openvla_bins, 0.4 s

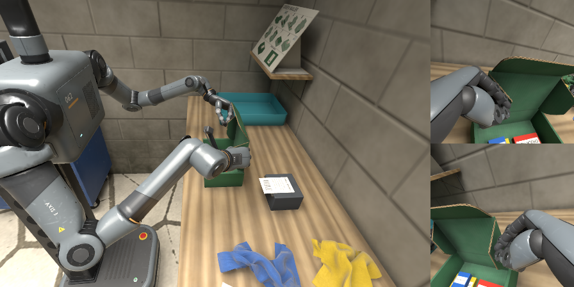R 66 35 755, -11 3 99, 99 -2 11, 0, tips 17 42 122, 24 53 124, 6 52 124, -13 51 121. L 44 -95 929, 4 96 -28, -99 1 -11, 0, tips 16 -40 123, 24 -51 124, 6 -52 124, -13 -51 121. Base. Camera 662, 5 -80 -59

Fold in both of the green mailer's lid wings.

128 128 128 128 128 128 0 127 124 129 128 129 129 128 128 129 128 128 128 129 128 130 128 128 128 0 128 128 128 128 127 129 128 128 128 128 128 128 128 128 128
